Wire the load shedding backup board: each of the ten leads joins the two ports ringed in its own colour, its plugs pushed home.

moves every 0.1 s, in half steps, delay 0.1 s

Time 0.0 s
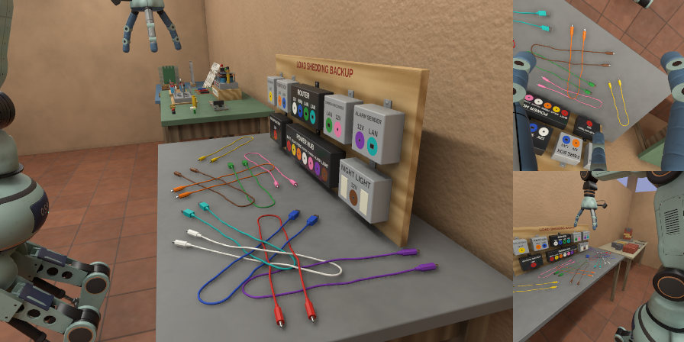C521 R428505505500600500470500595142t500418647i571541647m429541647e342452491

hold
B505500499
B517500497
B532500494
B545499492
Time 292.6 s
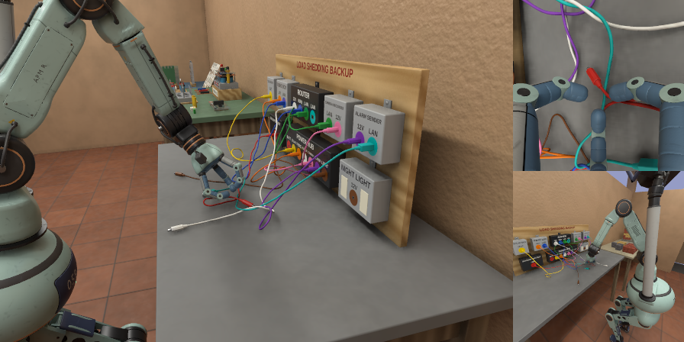C521 R481598465562574474432567529027t500478632i519511632m481511632e412477448

R516494492500498500500
R534490485500496500500
R539494484
R536504485
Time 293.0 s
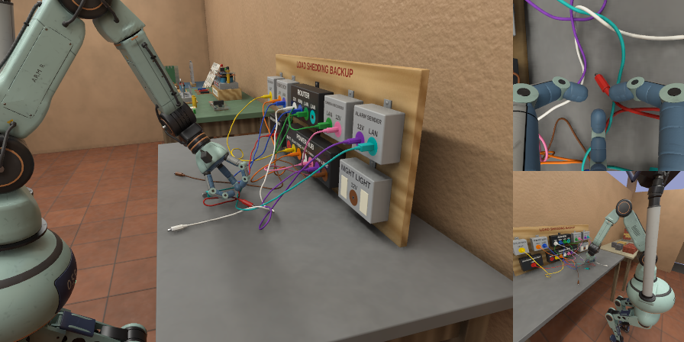C521 R486597463562574475431567528027t500478632i519511632m481511632e412476446

R530516487
R522526491
R512534497
R502534501
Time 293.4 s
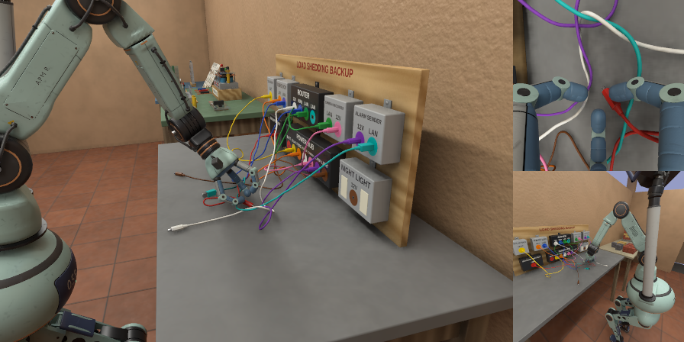C521 R492601461562574475431567528027t500478632i519511632m481511632e417479447

R489524504
R480512507
R473506510
R472502511
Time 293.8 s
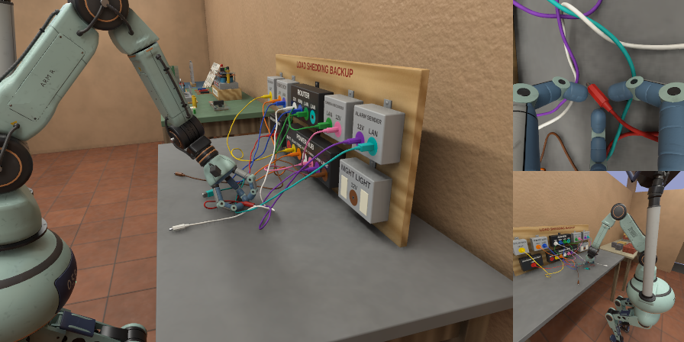C521 R488605462562574475431567528026t500478632i519509632m481510632e418482449

R484502508i499503501
R500502500
R505502496i499504501
R507502498
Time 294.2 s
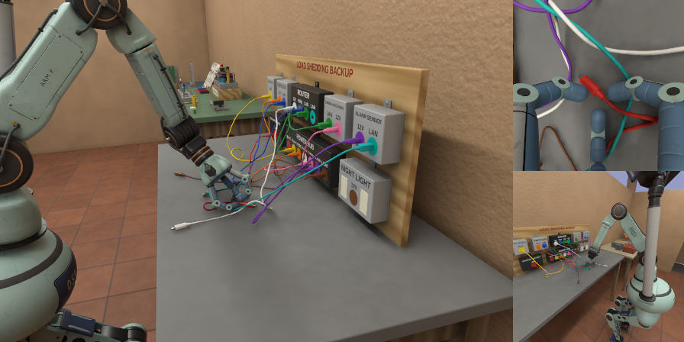C521 R486605463562574475431567528026t500478632i518509632m481510632e418481450

Rm501501501
Ri500503501
hold
Ri500503501
hold
R505502494501494498500
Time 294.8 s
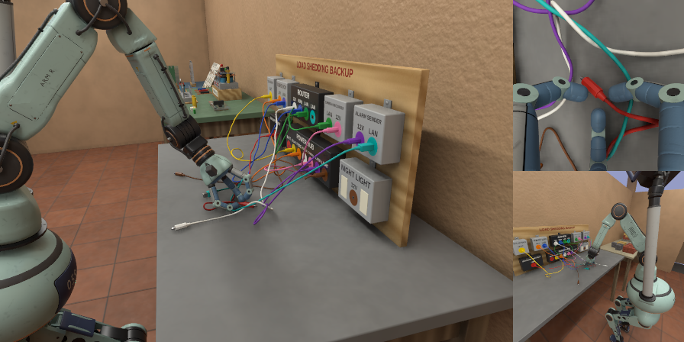C521 R487605463562574475431567528026t500478632i518510632m482510633e418481450

R507502490501486498500
R507502490500486500500m500501500
R506502492500488500500i502503502
hold
